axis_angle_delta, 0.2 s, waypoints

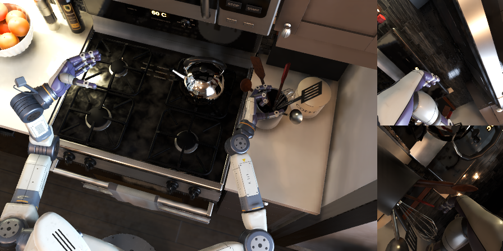R 745 -464 243, 62 -78 4, 79 62 0, 81, tips 15 -1 124, 23 95 125, 7 95 125, -10 41 65, -22 40 58. L 580 97 459, 32 -94 8, -95 -31 9, 96, tips 15 12 123, 21 -106 124, 4 -106 125, -13 -107 122, -28 -104 102. Base. Camera 107 -323 1414, 37 10 -93, 27 -96 1

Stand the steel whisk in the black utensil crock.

right position: -0.1 0.1 0.1; gripper: 8.1; thumb: 0.0 0.0 0.0; index: 0.0 0.1 0.0; middle: 0.0 0.0 0.0; ring: 0.0 -0.1 0.1; little: 0.1 0.0 0.1
left position: 0.0 0.0 0.0
